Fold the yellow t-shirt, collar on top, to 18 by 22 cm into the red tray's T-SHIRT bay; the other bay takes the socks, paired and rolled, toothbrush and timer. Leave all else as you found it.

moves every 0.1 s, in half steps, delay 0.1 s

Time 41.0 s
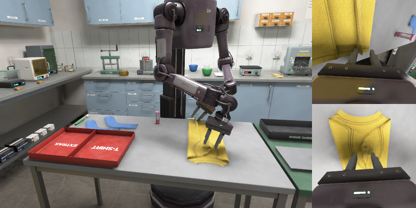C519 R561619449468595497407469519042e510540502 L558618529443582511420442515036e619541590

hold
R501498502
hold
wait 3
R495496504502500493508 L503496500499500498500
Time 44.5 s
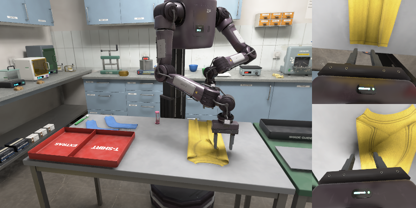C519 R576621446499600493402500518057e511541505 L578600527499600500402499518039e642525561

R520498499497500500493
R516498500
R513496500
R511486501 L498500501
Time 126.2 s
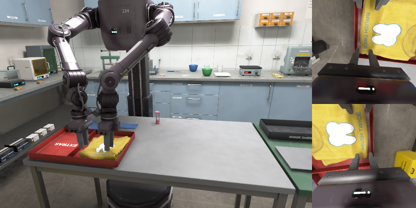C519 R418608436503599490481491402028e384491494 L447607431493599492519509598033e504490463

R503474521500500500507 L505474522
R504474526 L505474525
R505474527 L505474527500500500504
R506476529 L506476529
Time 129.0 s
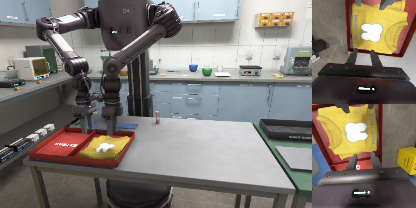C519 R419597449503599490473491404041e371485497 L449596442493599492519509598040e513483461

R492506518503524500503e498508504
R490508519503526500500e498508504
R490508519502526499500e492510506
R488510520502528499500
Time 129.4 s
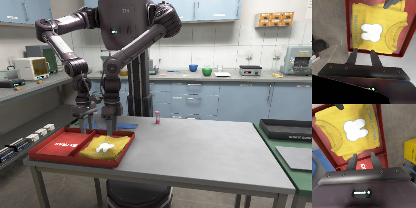C519 R417599453502600492456493411041e369487498 L449596442493599492519509598040e513483461

R487510522502530499504
R488510523502532499500
R488510523503534500500
R488510526503534500500
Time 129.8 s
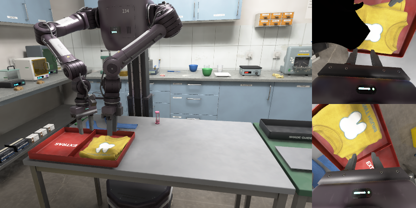C519 R415602457501600493436495424045e366491501 L449596442493599492519509598040e513483461

R487512524502536499500
R487512524502536499500
R487512524502536499503e491512511
R488512526503534497500
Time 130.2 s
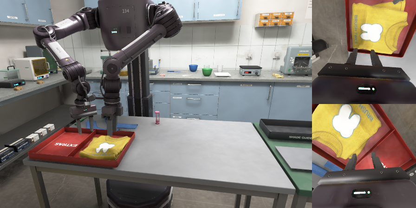C519 R412605462499600494417496444045e363494504 L449596442493599492519509598040e513483461

R487510524504534499500
R487510524503534500500
R487512524502534499500
R488510523502534499500
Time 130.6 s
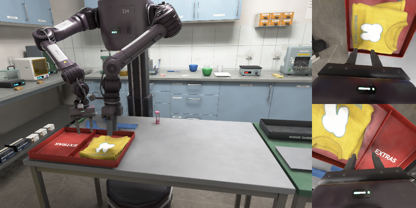C519 R409607467499600497405498468048e359497508 L449596442493599492519509598040e513483461

R490510522502532499500
R488510520503528500500
R490508519503528500503
R492508518502526499500
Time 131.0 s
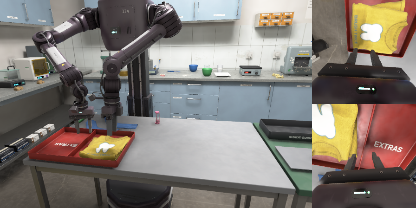C519 R406610471499600499400499492048e357500512 L449596442493599492519509598040e513483461

R493508519502524499504e495504510
R493506514500520500500
R493504514500518500500
R495504512502516499500
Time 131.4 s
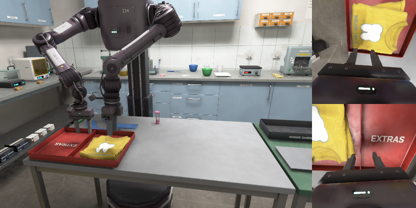C519 R404612475500600500400500509052e355501515 L449596442493599492519509598040e513483461

R498504510502512499500
R498502507500508500500
R498500504500504500503
R500498503500502500500
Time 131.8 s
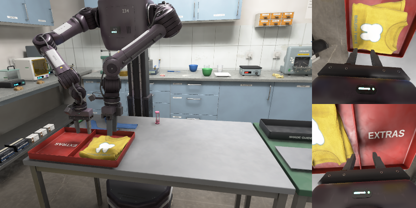C519 R403613476500600500402500518052e355502516 L449596442493599492519509598040e513483461

hold
hold
R501500502500500500503
hold
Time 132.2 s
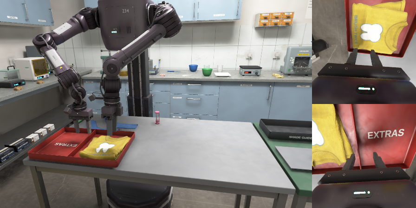C519 R403613476500600500402500519055e355502516 L449596442493599492519509598040e513483461

hold
hold
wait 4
R501506502
R501512502
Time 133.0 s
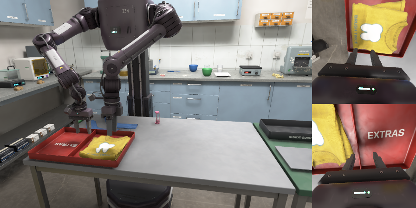C519 R403613476500600500402500519055e355502516 L449596442493599492519509598040e513483461

R501518502
R501522502
R501524502498500501500
R501524502
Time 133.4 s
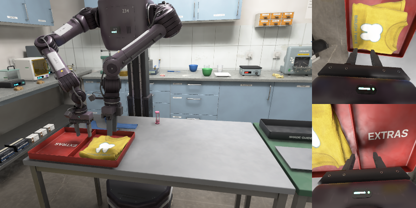C519 R403618476500600500402500519055e357505516 L449596442493599492519509598040e513483461

R500522503
R500520503
R501514502
R501508502
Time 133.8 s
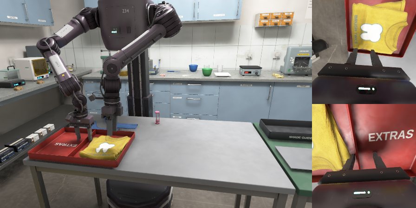C519 R403623476500600500402500519055e359507516 L449596442493599492519509598040e513483461

R503504500
R506500500
R508498501
R510498499
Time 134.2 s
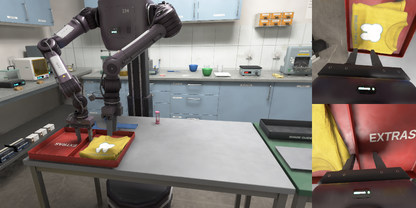C519 R404624476500600500402500519055e360508516 L449596442493599492519509598040e513483461

R513498500
R516498500e512500487
R516498500
R516498497
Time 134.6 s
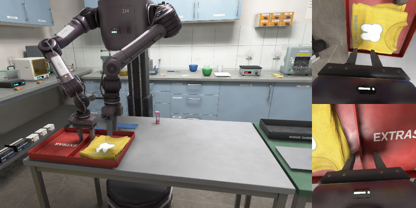C519 R407624475500600500402500519055e362508514 L449596442493599492519509598040e513483461

R516500500
R514500501
R513498500
R512498498
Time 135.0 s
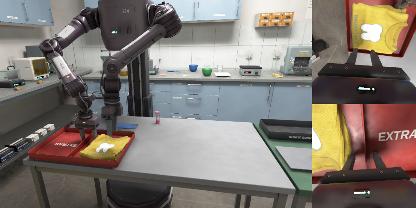C519 R410624475500600500402500519055e364509513 L449596442493599492519509598040e513483461

R510498499
hold
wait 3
R501498502
hold
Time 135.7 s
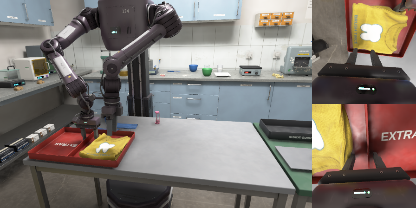C519 R411624475500600500402500519055e365509513 L449596442493599492519509598040e513483461

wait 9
R497498503
R494498502
R493496504
R493494504
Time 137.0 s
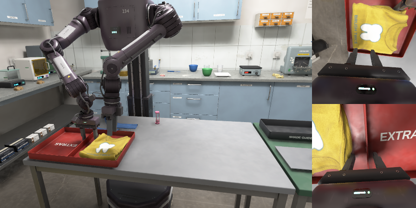C519 R410623475500600500402500519055e364509513 L449596442493599492519509598040e513483461

R495490504
R497486503
R495480504
R497476505
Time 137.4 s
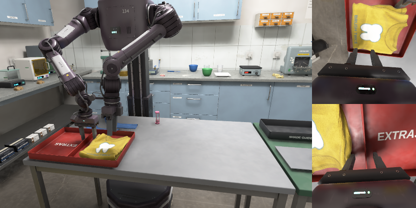C519 R409621475500600500402500519055e362508513 L449596442493599492519509598040e513483461

R498474504
R497472503
R497472503
R498472504500500500496e493484495
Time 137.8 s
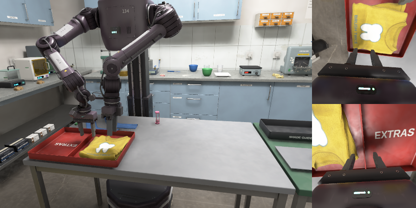C519 R408615475500600500402500519055e358505514 L449596442493599492519509598040e513483461

R495472507
R495472507500500500493
R495472510
R493470511
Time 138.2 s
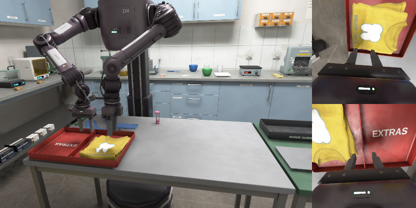C519 R407609477500600500402500519048e355501515 L449596442493599492519509598040e513483461

R493470511
R493472511500500500495
R495476510
R497478508500500500497
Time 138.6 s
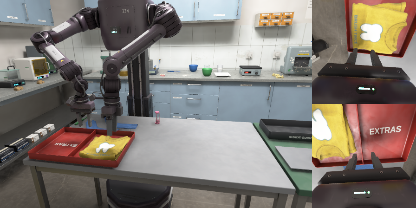C519 R406603479500600500402500518043e352499517 L449596442493599492519509598040e513483461

R497484505
R498490504
R498494504
hold
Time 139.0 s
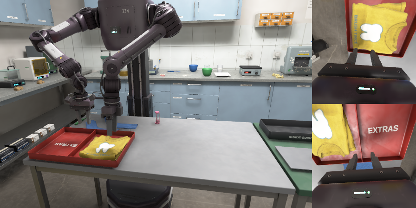C519 R405600479500600500402500519040e350498518 L449596442493599492519509598040e513483461

hold
hold
R506506500501500502493
R512512498501500502486
R516518497
